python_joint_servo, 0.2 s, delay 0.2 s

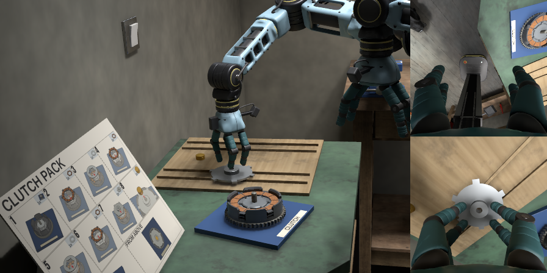R joints 30 102 -54 104 -85 65 111, 347 -520 60, 0 0 -100, 29 96 0, 40, tips 19 -28 131, 19 28 131, -19 28 131, -19 -28 131. L joints 99 2 -81 84 -82 100 -6, 404 -77 250, 0 0 -100, 0 -100 0, 112, tips 19 66 131, 19 -66 131, -19 -66 131, -19 66 131. Torso joints 738. Base. Camera 1408 483 628, -66 -68 -33, -70 71 -8
right.servo_j([0.529, 1.786, -0.940, 1.807, -1.476, 1.142, 1.938])
right.gripper.move(0.040)
right.move_thumb(0.019, -0.028, 0.131)
right.move_index(0.019, 0.028, 0.131)
right.move_middle(-0.019, 0.028, 0.131)
right.move_ring(-0.019, -0.028, 0.131)
left.servo_j([1.731, 0.040, -1.415, 1.472, -1.425, 1.746, -0.113])
left.gripper.move(0.112)
left.move_thumb(0.019, 0.066, 0.131)
left.move_index(0.019, -0.066, 0.131)
left.move_middle(-0.019, -0.066, 0.131)
left.move_ring(-0.019, 0.066, 0.131)
torso.move(0.738)
base.move(0.000, 0.000, 0.000)

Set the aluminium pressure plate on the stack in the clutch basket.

right.servo_j([0.505, 1.745, -0.958, 1.779, -1.504, 1.106, 1.943])
right.move_index(0.019, 0.029, 0.131)
right.move_middle(-0.019, 0.029, 0.131)
right.move_ring(-0.019, -0.029, 0.131)
